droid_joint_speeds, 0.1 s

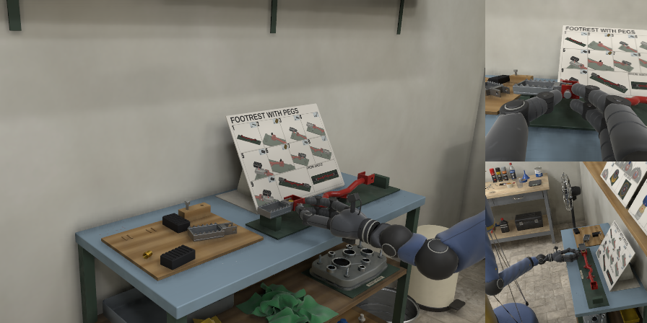R joints -7 30 -47 101 67 -7 110, 647 -300 888, 96 -29 0, -29 -96 0, 15, tips 0 -19 176, 15 19 178, -15 18 178. Torso joints 924. Camera 231 864 1370, 45 -85 -28, -88 -48 3

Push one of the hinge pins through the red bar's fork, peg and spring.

[-0.07, 0.03, 0.05, 0.03, 0.05, -0.01, 0.02, 0.91, 0.000, 0.000, 0.000, 0.000, 0.000, 0.000, 0.000, 0.000, 0.000, 0.000]
